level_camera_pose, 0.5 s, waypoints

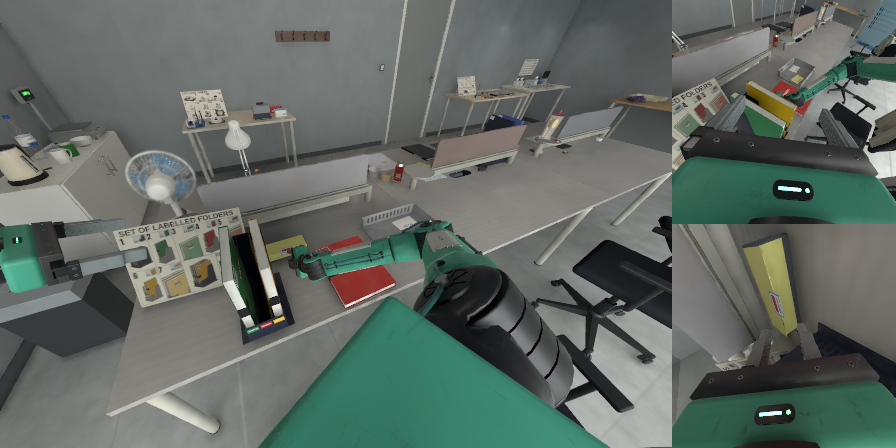R -179 687 612, -55 52 65, 18 84 -52, 40. L -366 270 285, 60 36 71, 77 -2 -64, 110. Base. Camera 790, 0 64 77, 100 0 0
R455672403445552565518584448040 L408568321560536571577498436110 B500500500

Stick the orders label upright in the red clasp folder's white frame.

R454677408444555562527583451040
